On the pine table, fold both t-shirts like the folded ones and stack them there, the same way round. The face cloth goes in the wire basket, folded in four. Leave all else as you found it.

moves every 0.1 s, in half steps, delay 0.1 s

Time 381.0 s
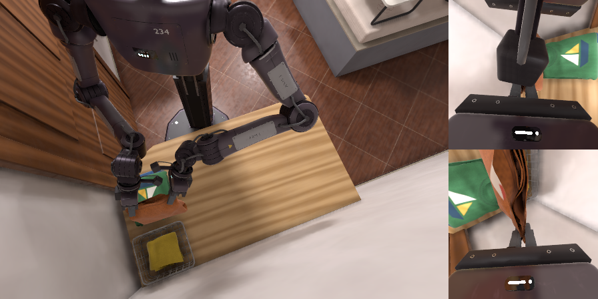C575 R416714250484577438525442422007e379690355 L448714260463568437475557578008e553664321

R471502539504500502500 L468504543503500501500
R472504538504500502500 L472504540503500501500
R473504539 L472504540504498502500
R472504540503498501500 L472504540
R472504540504498502500 L470504542503500501500
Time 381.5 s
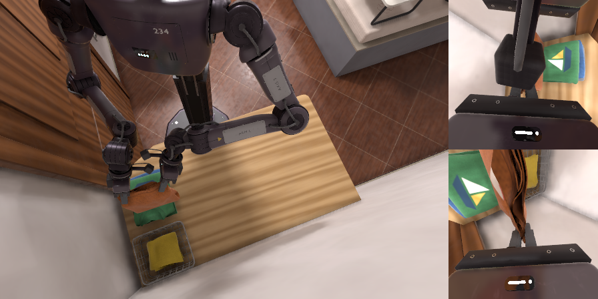C575 R408715260484578440526445421007e371690364 L439715271463570439473555579008e548668321

R472506540504500502500 L473504542503500501500
R473506539504500502500 L473506542504498502500
R474506541506500501500 L473508539506498501500
R474508541507500503500 L473508542506500501500
R474510541507500503500 L473510542507500503500
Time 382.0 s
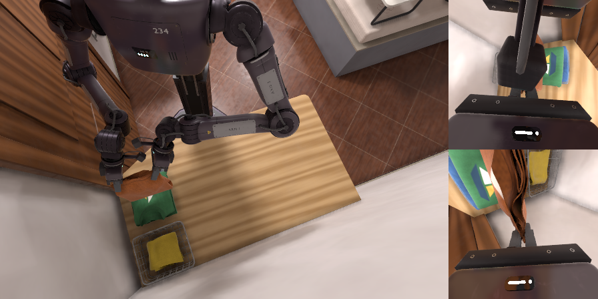C575 R401717271484580442528448419007e366690376 L431717282463572441472552581008e542672320

R476510540507500503500 L474512541507500503500
R476512540507500503500 L476514543507500503500
R474514541507500503500 L476514543508500504500
R476516540508500502500 L476516540509500503500
R476518540509500503500 L477518542508500502500
